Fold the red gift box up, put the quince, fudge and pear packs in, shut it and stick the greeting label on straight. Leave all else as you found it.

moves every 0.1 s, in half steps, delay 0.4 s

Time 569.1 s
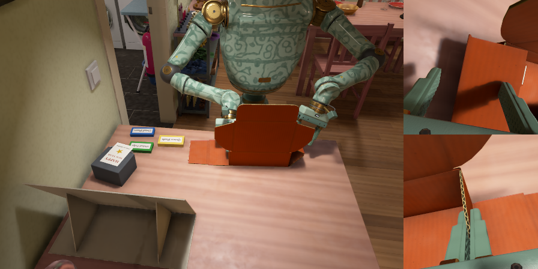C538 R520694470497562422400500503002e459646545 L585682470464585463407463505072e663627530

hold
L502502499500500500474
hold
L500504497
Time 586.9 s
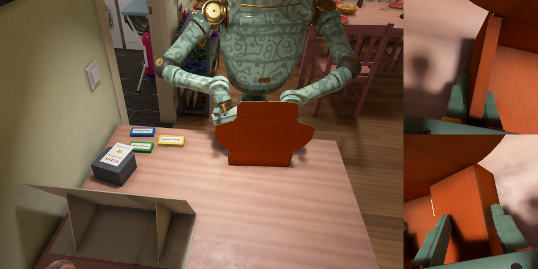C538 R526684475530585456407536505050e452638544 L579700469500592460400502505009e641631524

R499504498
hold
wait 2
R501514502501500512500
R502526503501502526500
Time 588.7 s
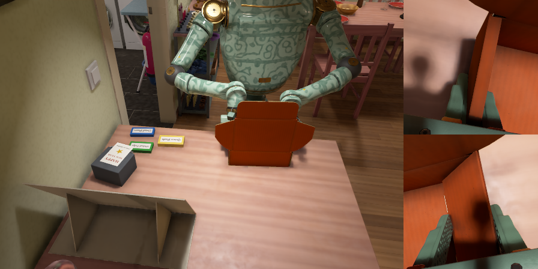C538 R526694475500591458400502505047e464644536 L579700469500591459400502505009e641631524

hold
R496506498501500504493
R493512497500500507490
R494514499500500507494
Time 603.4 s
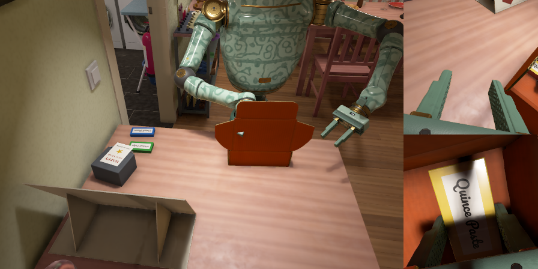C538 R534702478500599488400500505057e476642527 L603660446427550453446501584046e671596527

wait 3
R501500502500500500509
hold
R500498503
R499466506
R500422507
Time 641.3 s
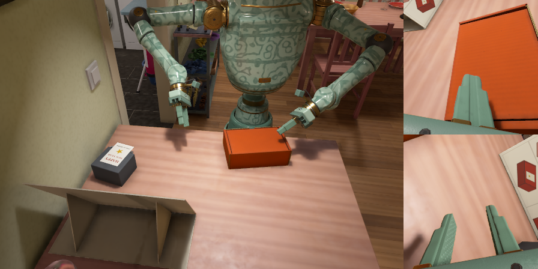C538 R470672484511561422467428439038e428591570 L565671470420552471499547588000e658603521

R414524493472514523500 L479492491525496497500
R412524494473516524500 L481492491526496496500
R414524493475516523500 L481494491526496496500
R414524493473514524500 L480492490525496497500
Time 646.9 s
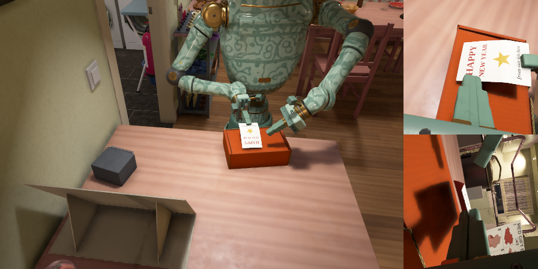C538 R541672485516513402502401488000e463657560 L554667465424564494493500600000e634591514

R500512503 L468522501e480532497
R501526504 L439546497e456560497
R502534503 L433554496e442564498
R502530503 L449544495e448550503
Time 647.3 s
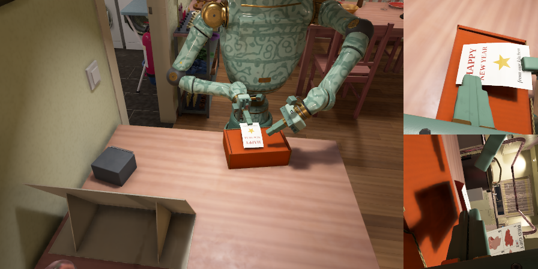C538 R541672485517513402502401488000e463657560 L554667465424564494493500600000e634591514

R504518505 L472532498e466534505
L490524500
L500520500
L500518500
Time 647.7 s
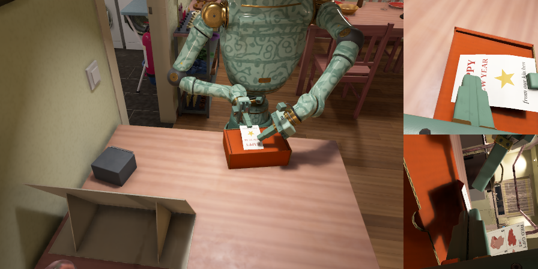C538 R541677485516513402502401488000e464659561 L544675464424565495493500600000e624602514

L501514502
hold
hold
hold
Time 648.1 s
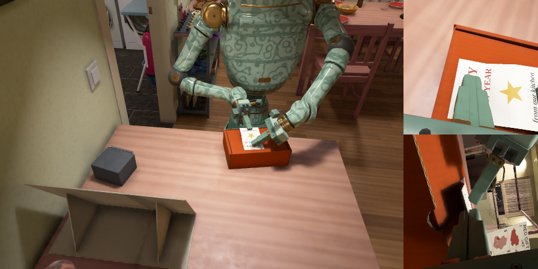C538 R542679486516513402502401488000e465659562 L542680464424564494493500600000e622606514

R500498500500500500513
hold
hold
hold
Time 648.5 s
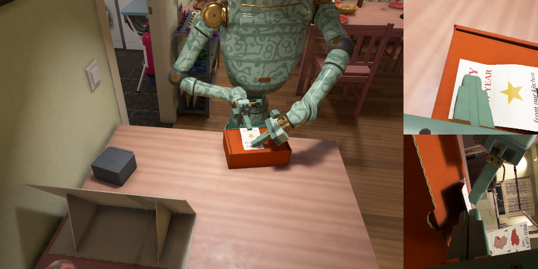C538 R542679486516513402502401487000e465659562 L542680464423563494493501600000e622607514

R499498508
R495496523
R492496537
R492496540
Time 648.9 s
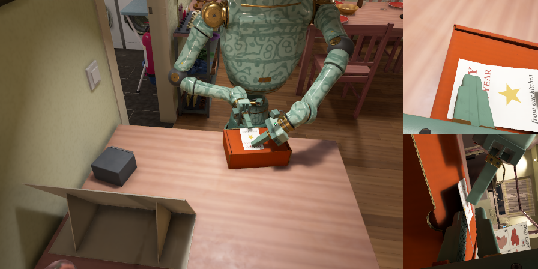C538 R542679486517513402502401487013e465659562 L542680464423563494493501600000e622607514

R478490531 L500512510
R453480517 L499512526
R432476505500500500520 L498512536
R424474498e434442503 L498512541
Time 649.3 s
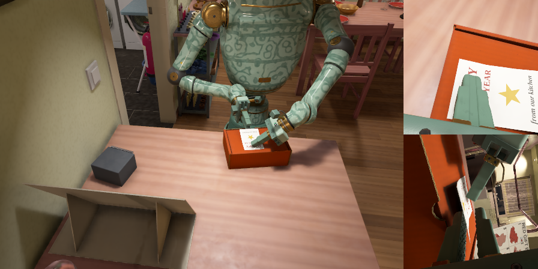C538 R540678493517513402502401487013e463658566 L542680464423563494493501600000e622607514

R425474495e436436500 L499512543502500499500
R427474494498500501500 L499514543
R425476492 L499514543
R425476492 L499514543
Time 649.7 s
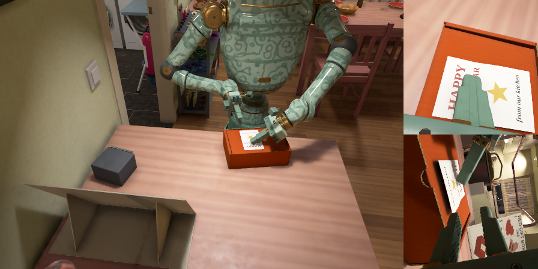C538 R528674495517513402502401487033e451650568 L541680470423564494492501600000e626604514

R441480493 L498514541
R470490497 L498514541
L499512533
R502500499 L501512519
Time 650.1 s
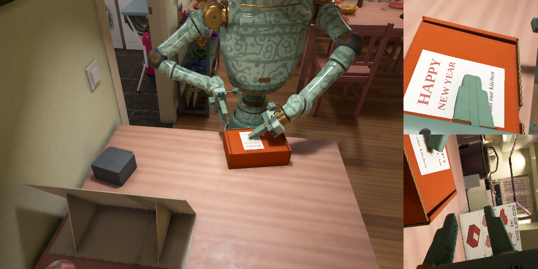C538 R513668494517513402502401488033e440635570 L540681478423563494492500600000e630602514

hold
hold
hold
hold
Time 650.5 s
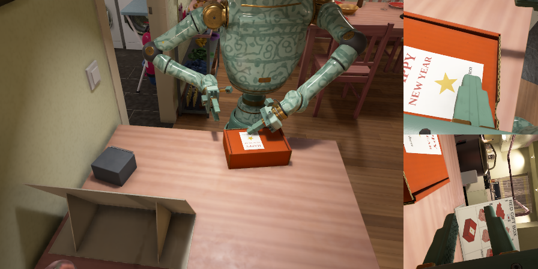C538 R509667493517512402502401488033e437632570 L540681485423563494492500600000e632602514

R499500498
hold
R499502498
R499502498
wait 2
L526478501
L552448500500500497540
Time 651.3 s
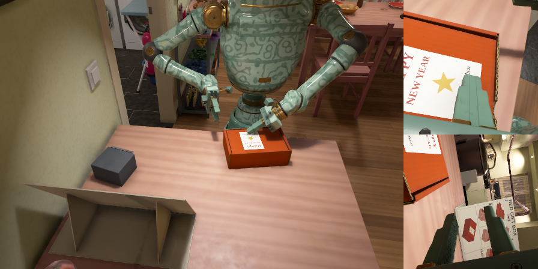C538 R509667493516512402502401488033e437632570 L540681485423563494492500600000e632602514

L571432489500500497540
L579442483502500499532
L585452474
L588458469500500500500
L590458467
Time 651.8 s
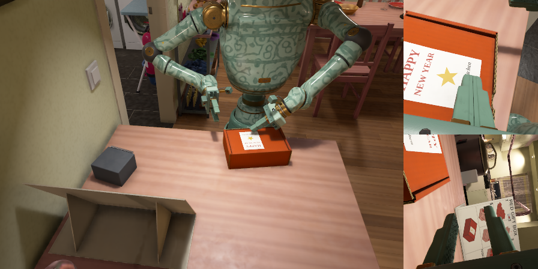C538 R509668493517513402502401488033e437632570 L546674484423564494492500600028e640593515

L585460471
L554474483
L520490493
hold
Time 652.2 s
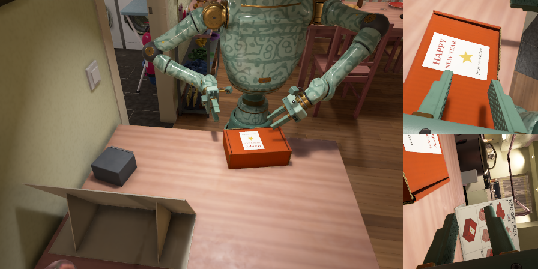C538 R509667493517512402502401488033e437632570 L564664479424564494492500600044e652585519

hold
hold
hold
hold
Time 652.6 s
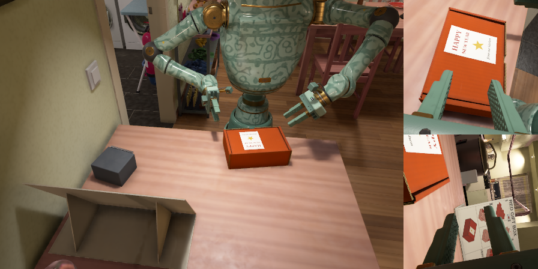C538 R509667493517512402502401488033e437632570 L573660475423564494492500600044e656582521

hold
hold
hold
hold
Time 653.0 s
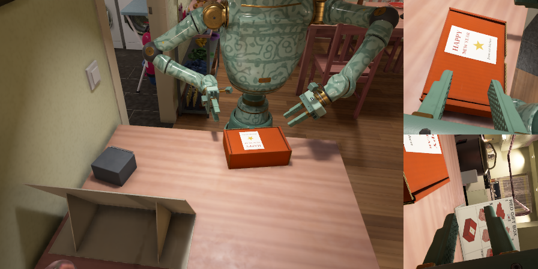C538 R509667493517512402502401488033e437632570 L573660475424564494492500600044e656582520

hold
hold
hold
hold
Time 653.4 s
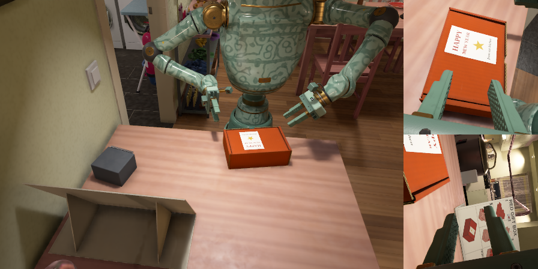C538 R509667493517512402502401488033e437632570 L573660475424564494492500600044e656582520

done
